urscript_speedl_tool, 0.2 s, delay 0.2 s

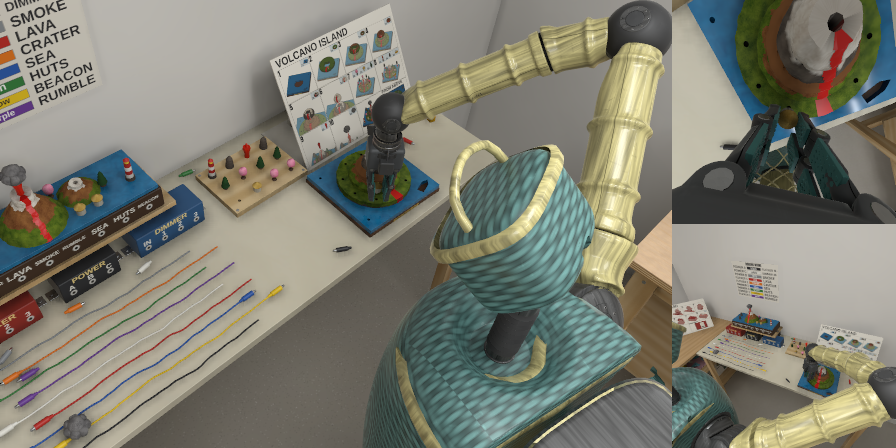R 172 1108 1063, -1 100 0, 100 1 4, 22. Base. Camera 1204, 5 76 65, 100 -6 0

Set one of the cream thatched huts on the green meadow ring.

speedl(in_tool([-0.002, 0.000, 0.004, 0.00, 0.00, 0.00]), a=5)
rq_move(214)
set_base([0.000, 0.000, 0.00])
